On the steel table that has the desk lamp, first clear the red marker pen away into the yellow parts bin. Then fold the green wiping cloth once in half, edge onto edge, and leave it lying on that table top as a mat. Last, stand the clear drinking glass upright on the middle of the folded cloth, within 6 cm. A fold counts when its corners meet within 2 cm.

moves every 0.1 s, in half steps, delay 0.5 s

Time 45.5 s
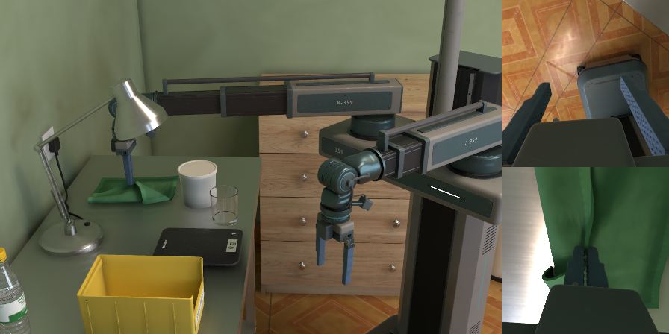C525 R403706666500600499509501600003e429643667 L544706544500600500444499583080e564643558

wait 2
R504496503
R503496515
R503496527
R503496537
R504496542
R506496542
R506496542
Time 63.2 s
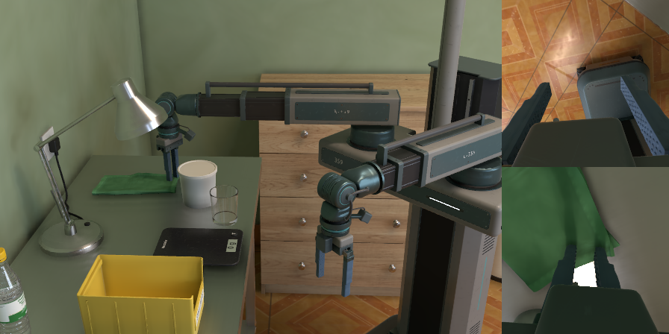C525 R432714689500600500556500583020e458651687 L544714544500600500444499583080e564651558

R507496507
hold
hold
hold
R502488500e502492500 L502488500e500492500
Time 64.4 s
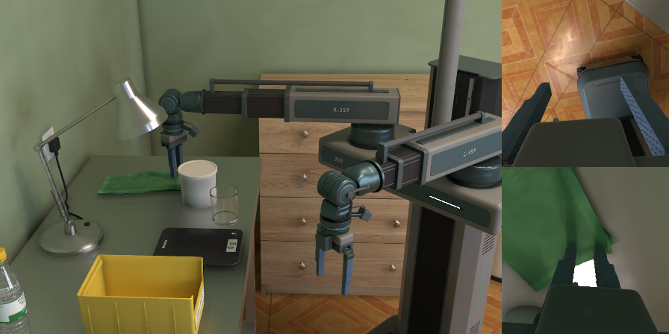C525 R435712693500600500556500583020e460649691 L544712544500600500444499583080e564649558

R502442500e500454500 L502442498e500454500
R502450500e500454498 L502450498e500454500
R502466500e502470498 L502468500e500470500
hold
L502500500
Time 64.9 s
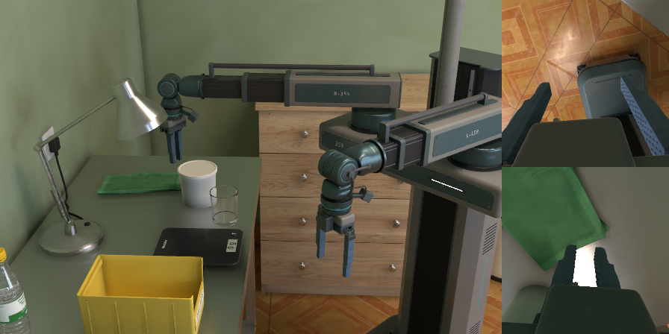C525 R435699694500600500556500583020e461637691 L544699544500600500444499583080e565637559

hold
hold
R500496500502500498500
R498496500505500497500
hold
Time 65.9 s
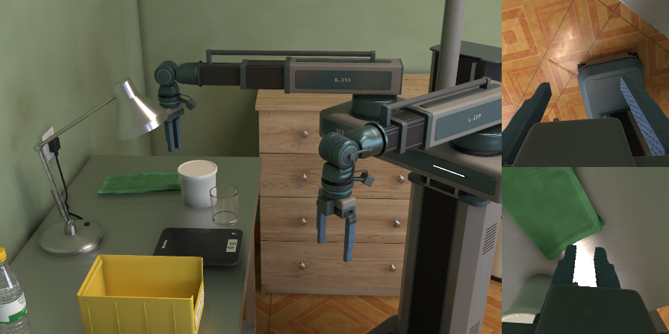C525 R434691694501600502556498583020e459628690 L544691544500600500444500583080e565628558

R502544500e502542498 L502546500e500542500
R502554500e502546498 L502556500e500546500
R504556501e502546498 L502556500e500546500
R504554501e502546498 L504556501e500546500
R502554500e502546498 L504556499e500546500
R502552500e500546498 L502552498e500546500
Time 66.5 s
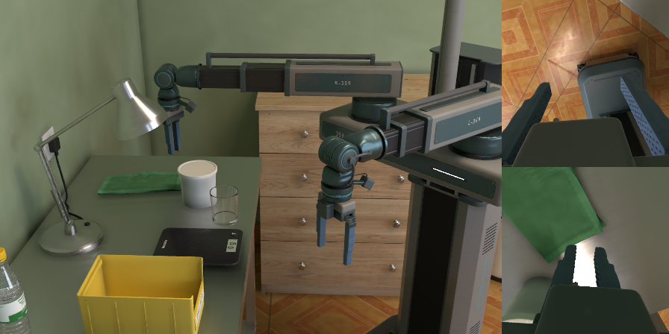C525 R434694694501600502556498583020e459631690 L544694544500600500444499583080e564631558

R502540498e500544498 L502542500e500544500
R502522498e500526498 L502524500e500526500
R502504500
hold
hold
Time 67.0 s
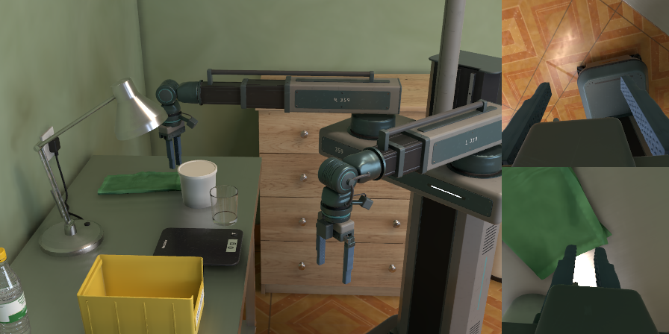C525 R434707694501600502556498583020e459644690 L544706544500600500444500583080e565644559

hold
hold
R502498500
R502500500 L502500500
R502502500 L502502500
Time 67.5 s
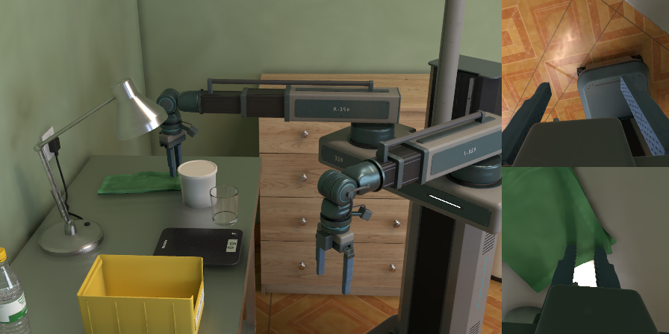C525 R434712694501600502556498583020e459649690 L544712544500600500444499583080e565649558

R502504500 L502504500
R502504500 L502506500
R502506498 L502506500
R502506498 L502506500
R502506500 L502506500
R502506500 L502506500
R502504500 L502506500
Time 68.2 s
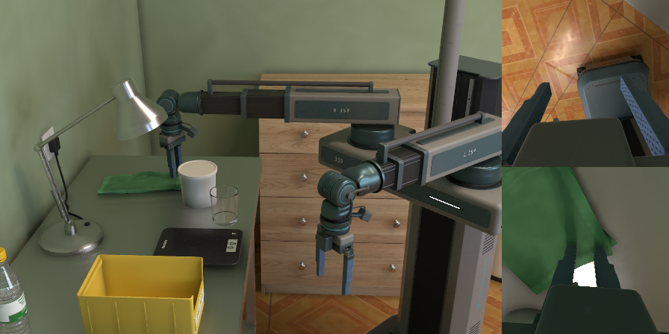C525 R434713694501600502556498583020e459650690 L544713544500600500444499583080e565650558

R502496500e500498500 L502496500e500498500
hold
hold
hold
hold
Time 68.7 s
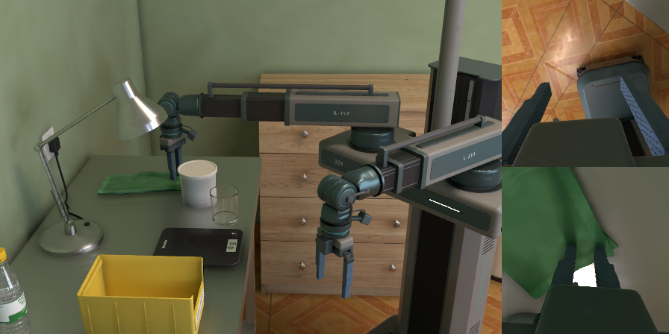C525 R434716694501600502556498583020e459653690 L544715544500600500444499583080e564653559

R504496503500500500505
R505496505500500500510
R505496505
R505496505500500500515
R505496507
R505496505500500500504
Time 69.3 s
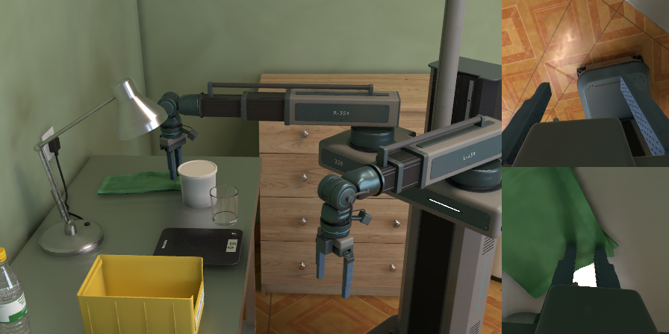C525 R434715694501600502556498583020e459652690 L544715544500600500444499583080e565652559

R505496505
R505496505
hold
hold
hold
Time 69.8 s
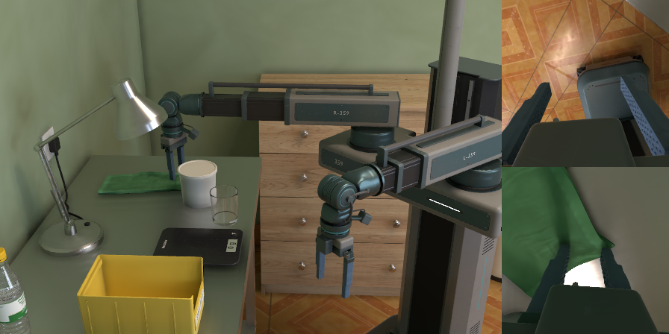C525 R435715695501600502556498583038e460652691 L544715544500600500444499583080e565652559

R502492502 L502494500
R502482502e500484500 L502482500e500484500
R502466502e500468500 L502466500e500468500
R504450501e500458498 L502452500e500458500
R504440501e500454498 L502440500e500454500
R502438498e500454498 L502438500e500454500
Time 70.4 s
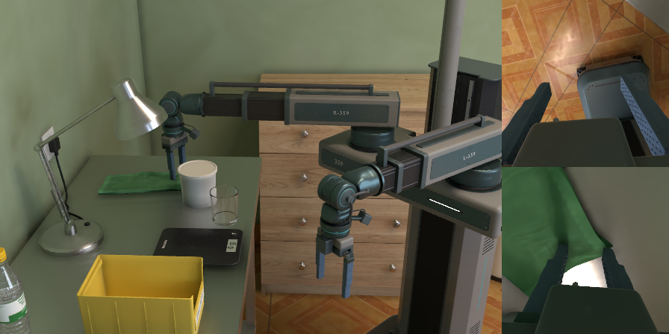C525 R435715695501600501556498583039e460652691 L544715544500600500444499583080e565652559

R502438500e498454498 L502438500e500454500
R502440500e500454500 L502440500e500454500
R502438500e500454500 L502440500e500454500
R502442500e500454500 L502442498e500454500
R502450500e500454500 L502452498e500454500
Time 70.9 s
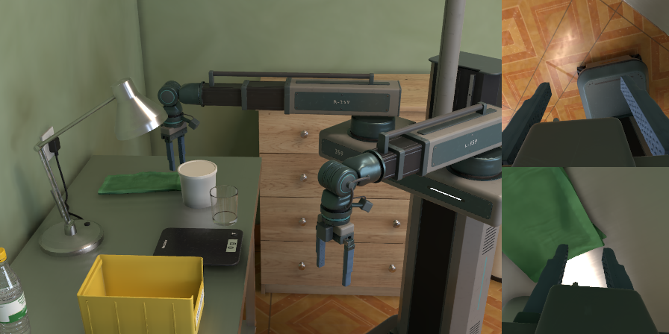C525 R435706696502600502556498583039e460644691 L544706544500600500444499583080e565644559

R502466500e502470500 L502468500e500470500
hold
hold
hold
hold
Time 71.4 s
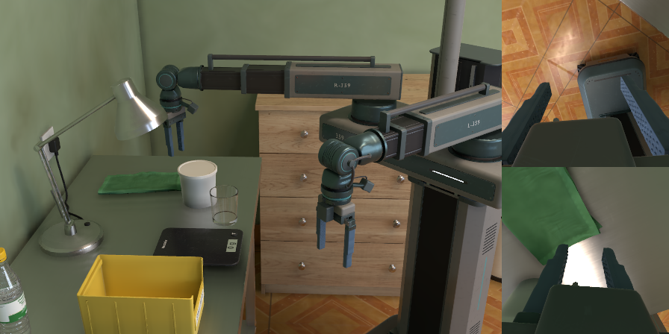C525 R435693696502600502556498583039e460632691 L544693544500600500444500583080e564632559

hold
R528496493500496500500
R556496484500492500500
R584496477500490502500
R598496474498488502500
R604496466498486500500
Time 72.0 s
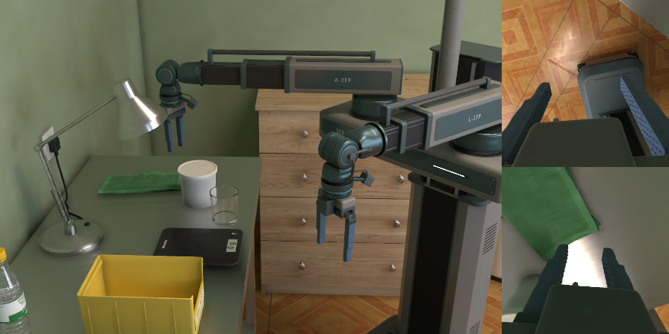C525 R435691696501600502556498583039e460628691 L544691544500600500444499583080e564628559

R601496462498486500500
R594496456498486498500
R590496452498486498500
R582496442500484498500
R575496437501484496500
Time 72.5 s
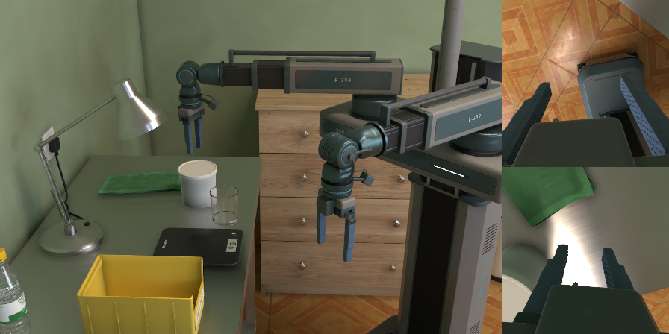C525 R453691691501600501549499587039e476628688 L544691544500600500444499583080e564628559

R562496428499486496500
R549498422499486496500
R534498415500486498500
R521498410500486498500
R507498406500486498500
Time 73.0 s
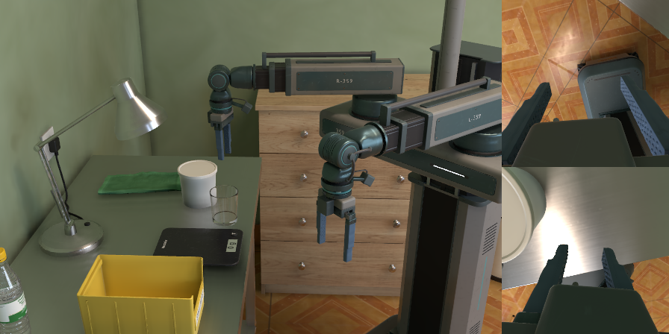C525 R476691677502600501537498593039e499628678 L544691544500600500444500583080e564628559

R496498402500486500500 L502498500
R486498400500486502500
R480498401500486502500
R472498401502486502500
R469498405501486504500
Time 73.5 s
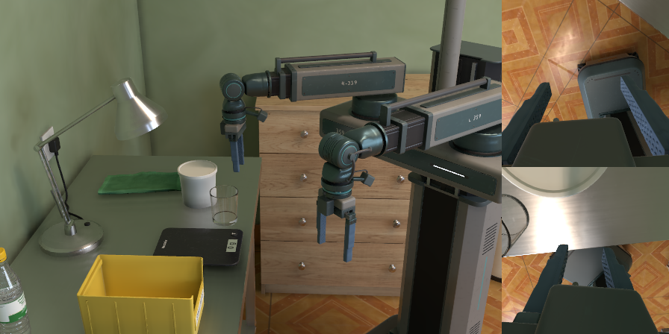C525 R486690655505600502524497597039e509628661 L544691544500600500444500583080e564628559

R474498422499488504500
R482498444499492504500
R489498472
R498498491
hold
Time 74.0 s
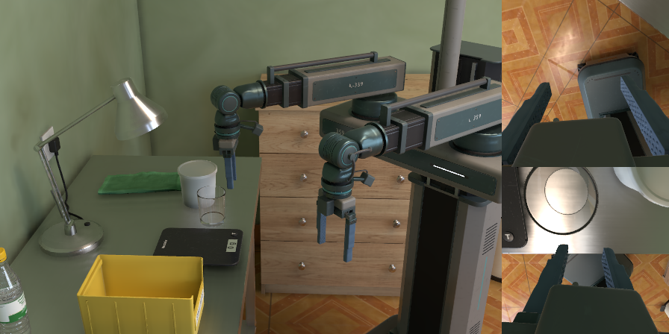C525 R481691629502600505512495599039e504628639 L544691544500600500444500583080e564628559

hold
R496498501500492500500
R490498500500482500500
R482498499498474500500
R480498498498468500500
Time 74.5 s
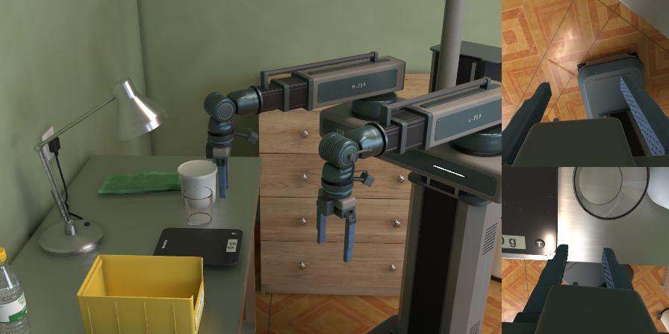C525 R477691618500600505507495600039e500628628 L544691544500600500444499583080e564628559

R478498498500466500500
R478496498500466500500
R478496498500468500500
R478496498500468500500
R478496498500466500500
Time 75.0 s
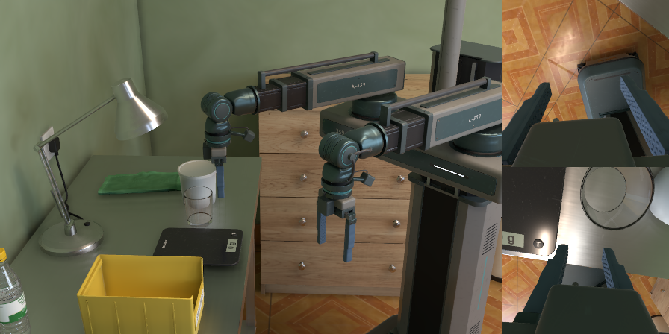C525 R474691618500600504493496600039e498628628 L544691544500600500444499583080e564628559

R478496498500468500500
R482496499500474502500
R488496500500480502500
R496496501
hold
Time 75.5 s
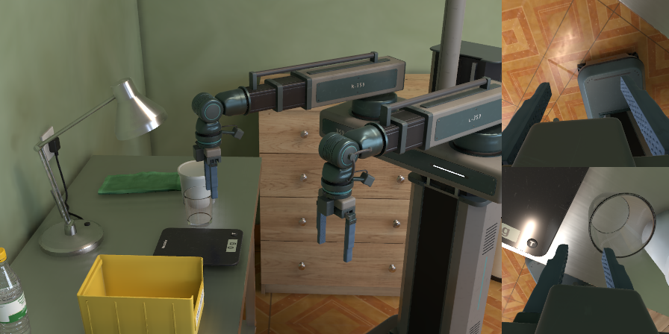C525 R468691617499600504463496593039e492628627 L544691544500600500444499583080e564628559

R502496500500500500500
hold
hold
R502498500
L502498500
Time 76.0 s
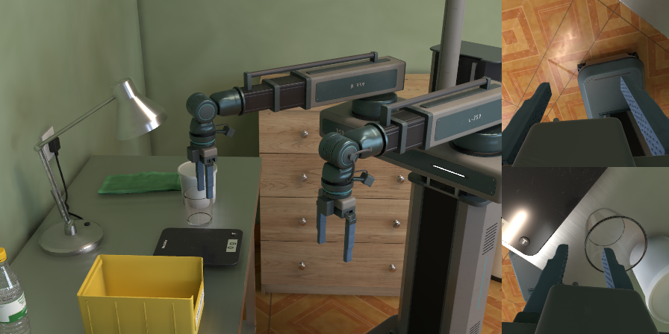C525 R464691617498600504447495585039e489628626 L544691544500600500444499583080e564628559

R502500502 L502500500
R502502502 L502502500
R502502500 L502502500
R502502500 L502502500
R502504500 L502504500
R502506502 L502506502
R502506500 L502506502
R502506500 L502506502
R502506500 L502506500
R502508502 L502508500
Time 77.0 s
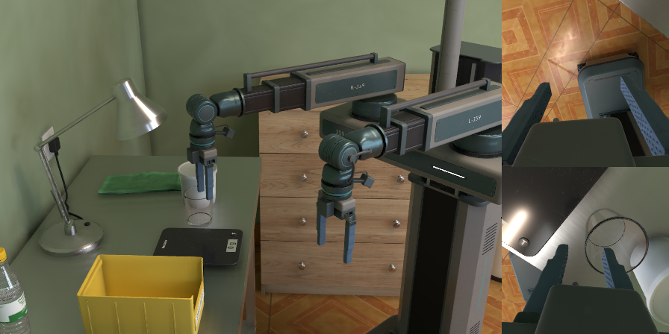C525 R464691617498600504447496585039e489629626 L544692544500600500444499583080e564629558

R502508502 L504508501
R502508500 L504508501
R502508500 L502508500
R502508500 L502508500
R502508500 L502508502
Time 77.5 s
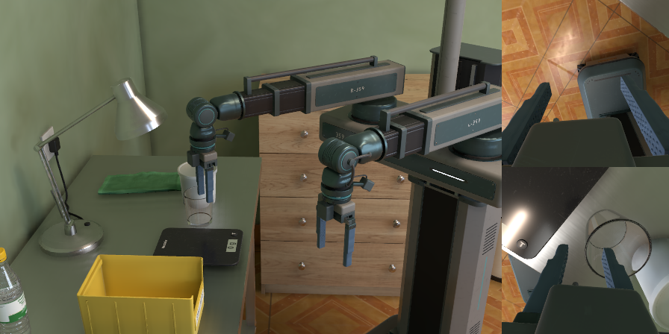C525 R464694617498600504447496585039e489631626 L544694544500600500444499583080e564631559

R502506500 L502508502
R504506501 L502508500
R502506502 L502506500
R502506502 L502506500
R502506500 L502506502
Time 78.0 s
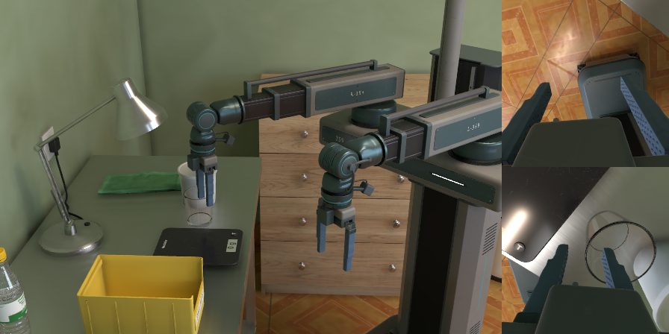C525 R464697617498600504447496585039e489634626 L544697544500600500444499583080e565634558

R502506500 L502506500
R502504500 L502504500
R502502502 L502504500
R502502500
R502502500 L502502502
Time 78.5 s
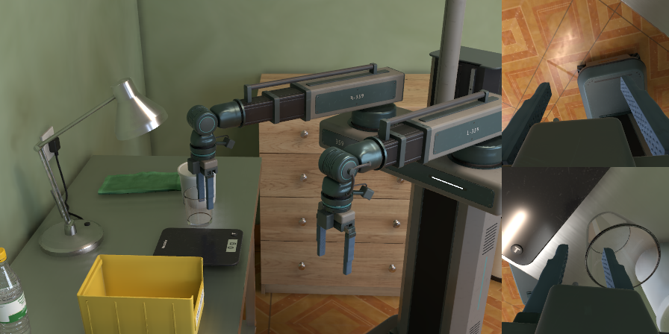C525 R464699617498600504447496585039e489636626 L544699544500600500444499583080e565636558

hold
L502500500
L502498500
hold
hold
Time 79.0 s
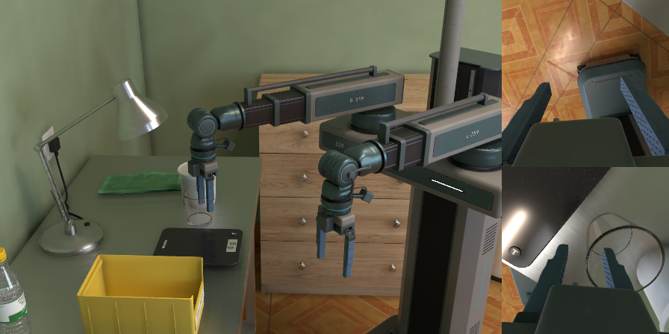C525 R464701617498600504447496585039e489638626 L544701544500600500444499583080e565638558

R502498502500500500461
hold
R502498500
hold
hold
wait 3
